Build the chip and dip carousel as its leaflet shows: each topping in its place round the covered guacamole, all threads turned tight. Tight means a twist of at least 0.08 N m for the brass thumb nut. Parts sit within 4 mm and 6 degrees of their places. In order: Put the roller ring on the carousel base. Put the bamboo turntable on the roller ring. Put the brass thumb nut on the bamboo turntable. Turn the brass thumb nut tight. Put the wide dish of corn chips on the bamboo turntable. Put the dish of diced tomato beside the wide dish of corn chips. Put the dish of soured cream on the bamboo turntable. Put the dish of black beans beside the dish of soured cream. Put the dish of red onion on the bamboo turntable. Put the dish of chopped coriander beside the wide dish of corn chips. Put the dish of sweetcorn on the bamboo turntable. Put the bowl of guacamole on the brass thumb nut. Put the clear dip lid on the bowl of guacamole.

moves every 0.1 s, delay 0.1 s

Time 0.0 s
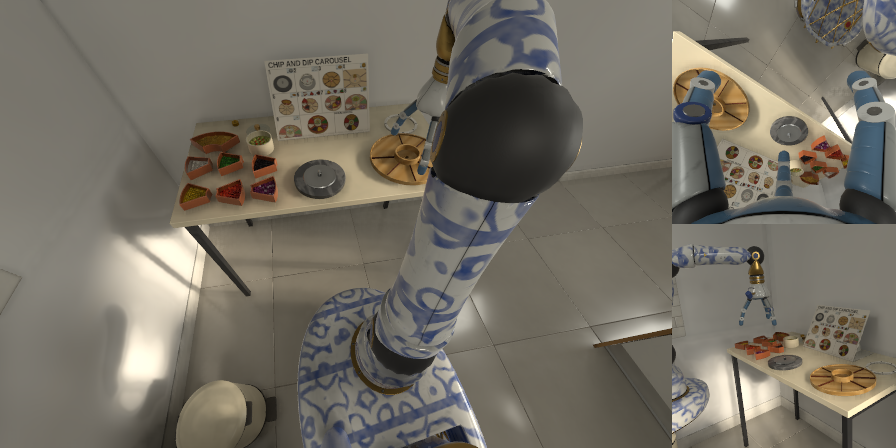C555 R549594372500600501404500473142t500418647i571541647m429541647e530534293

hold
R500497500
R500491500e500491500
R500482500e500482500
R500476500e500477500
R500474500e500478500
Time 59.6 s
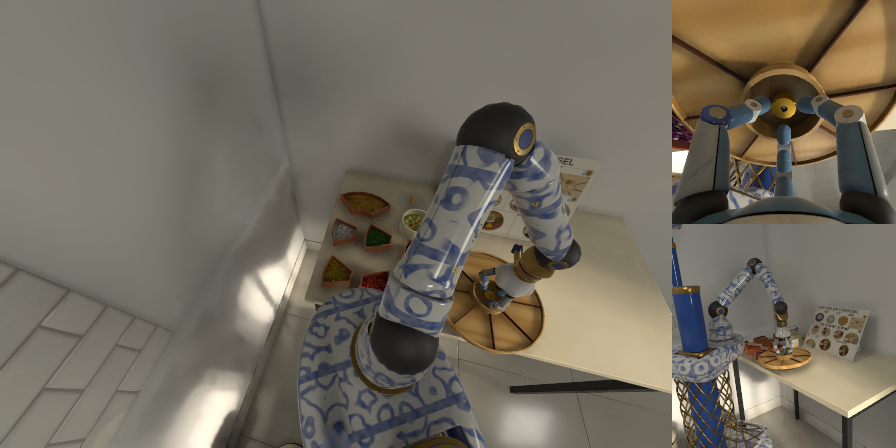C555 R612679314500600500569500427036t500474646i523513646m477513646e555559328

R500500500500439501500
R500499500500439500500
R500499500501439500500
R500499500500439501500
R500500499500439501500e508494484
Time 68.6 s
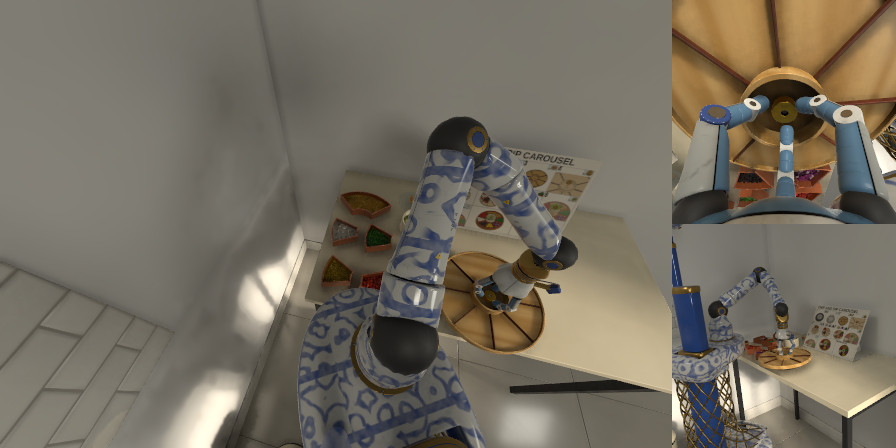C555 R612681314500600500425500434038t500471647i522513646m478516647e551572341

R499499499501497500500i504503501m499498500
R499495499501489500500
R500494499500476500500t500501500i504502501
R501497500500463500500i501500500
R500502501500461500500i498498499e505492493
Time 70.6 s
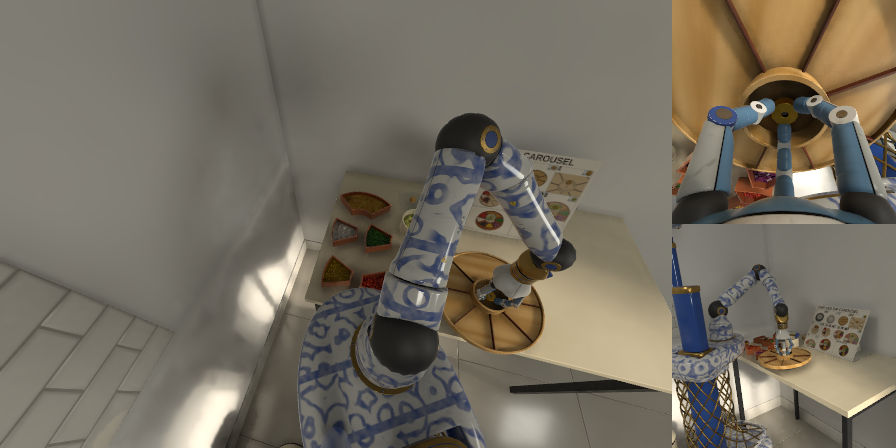C555 R612682314500600500460500408026t500480646i519509646m482511646e553569338

R500500500500521500500t500510495i482494492
R500500500500515500500t500512495i480495491m513489493
Rt500513494i478496490m514486491
R500500500500502500500t500514494i477497490m515484491
Ri476498490m514484491
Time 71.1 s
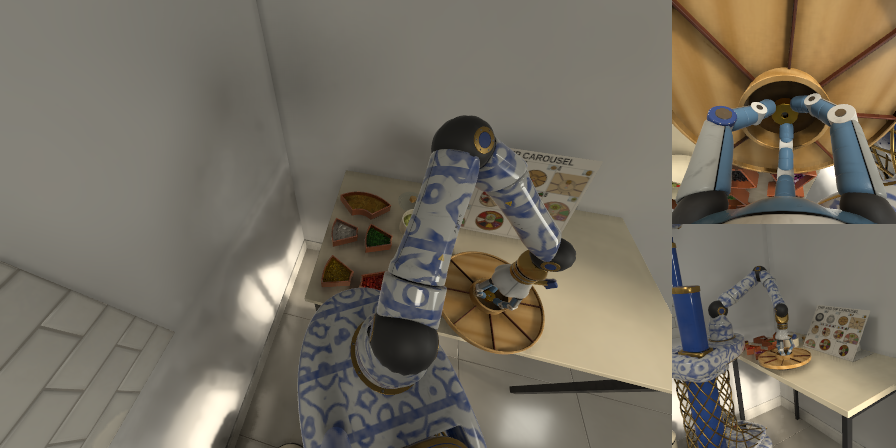C555 R612682314500600500438500422024t500481645i519506646m484513645e552571340

Rt500513494
Rt500507497i489497496m508492496
Rt500499500i500499500m501500500
Ri501500500m499500500
Rt500498500i501501500m499500500
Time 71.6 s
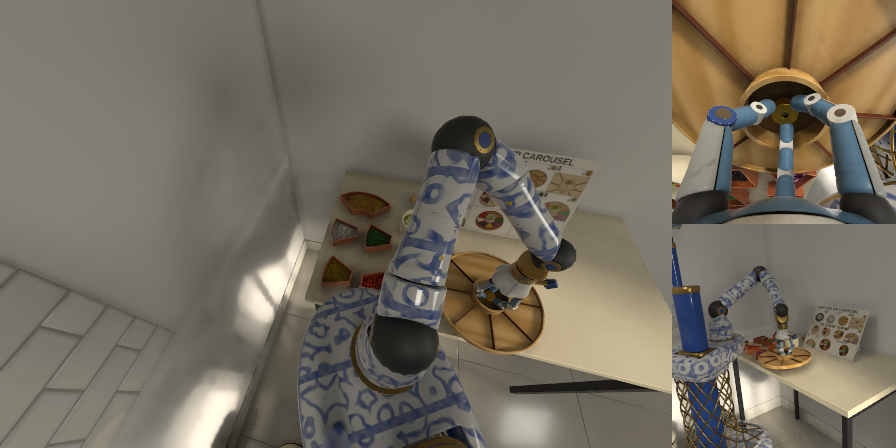C555 R612682314500600500438500422026t500479646i521506646m483514646e552571340

Rt500498500i501502500m498500500
Rt500498500i502502500m498501500
Rt500498500m498501500
Ri502503500m497501500
Ri502503500m497501500
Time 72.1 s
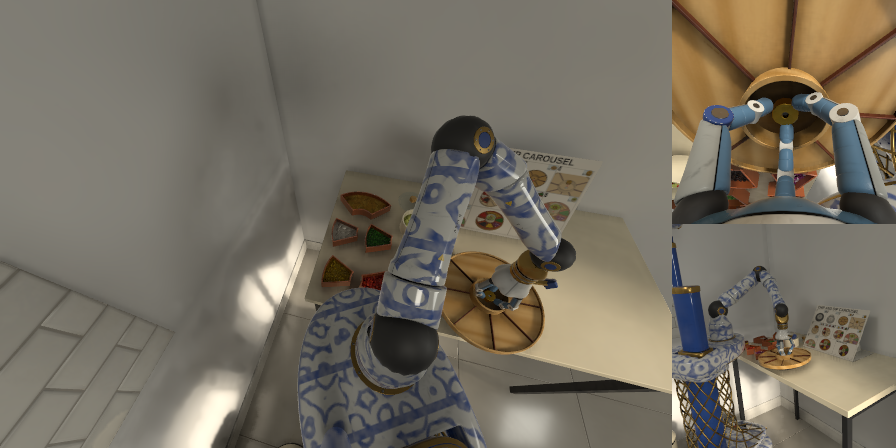C555 R612682314500600500438500422030t500477646i522506646m482514646e552571340

hold
R499494500
R499483499i503503500m496502500e491494498
R500475499i502503500m498501500
R500474500t500499501i500503501m499499501
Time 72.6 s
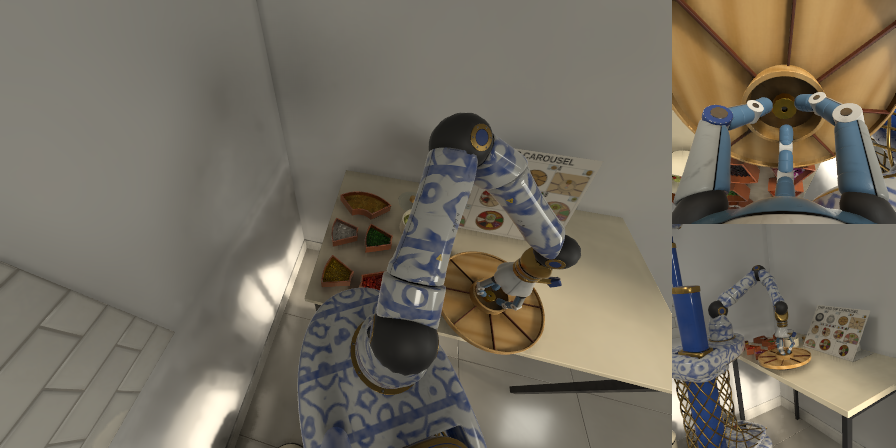C555 R612677314500600500438500422034t500476646i524509646m479516645e550569339

R500480501t500498501m499498501
R500490501i499502501m499498501
R500497500t500498500
Rm499499500
Ri500501500
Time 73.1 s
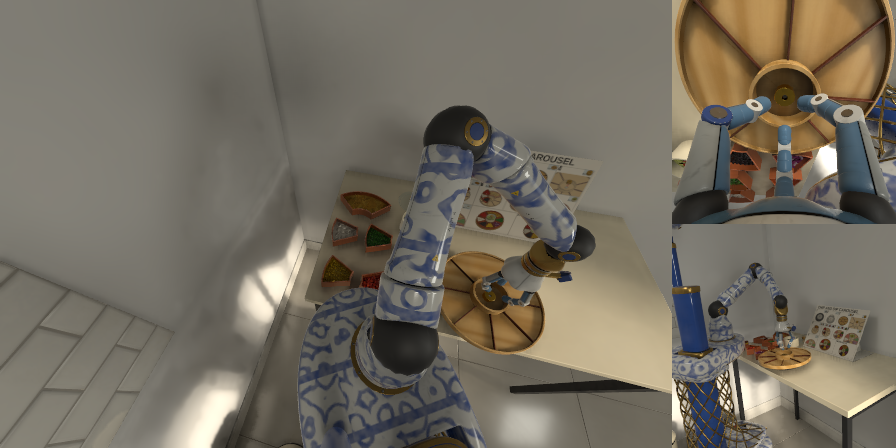C555 R612670314500600500438500422037t500474647i523512647m477514646e546565338

hold
hold
R500501500
hold
hold
